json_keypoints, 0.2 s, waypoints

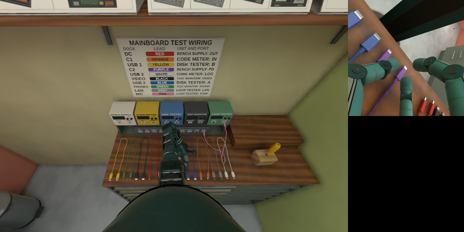R 366 -23 52, -78 6 -62, -23 89 39, 25, tips 0 -21 152, 18 10 152, -18 10 153. Base. Head 0 50. Camera 107 0 837, 64 0 -77, 0 -100 0
{"arm": {"points": [459.6, -30.9, 126.3, 371.0, -43.4, 43.2, 360.4, -3.3, 60.7], "thumb": [0.0, -20.9, 152.3], "index": [17.7, 10.2, 152.5], "middle": [-18.2, 10.5, 152.8]}, "base": [0.0, 0.0, 0.000], "head": [0.001, 0.873]}

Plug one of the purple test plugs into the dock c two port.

{"arm": {"points": [464.8, -15.0, 116.6, 376.5, -26.4, 33.1, 366.1, 13.1, 50.4], "thumb": [0.0, -21.0, 152.3], "index": [17.7, 10.1, 152.5], "middle": [-18.3, 10.8, 152.9]}, "base": [0.2, 0.0, 0.001], "head": [-0.004, 0.859]}
